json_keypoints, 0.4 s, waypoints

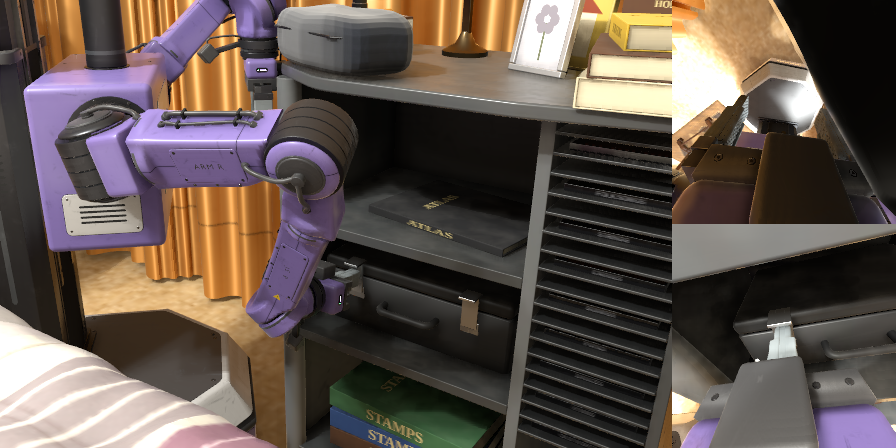R 432 -78 432, 69 70 -17, 71 -70 0, 0. L 292 31 681, 0 0 -100, 0 -100 0, 94. Camera 216 -1129 964, 16 91 -37, 98 -17 1
{"right": {"points": [349.2, -161.4, 452.7, 425.4, -70.5, 431.8, 439.6, -84.6, 431.8]}, "left": {"points": [292.0, 30.8, 801.3, 292.0, -26.2, 681.2, 291.9, 87.8, 681.3]}}

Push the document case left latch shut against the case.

{"right": {"points": [317.5, -193.1, 452.0, 379.7, -88.2, 431.3, 422.2, -130.5, 431.6]}, "left": {"points": [291.9, 30.8, 801.4, 291.9, -26.2, 681.4, 291.8, 87.8, 681.4]}}
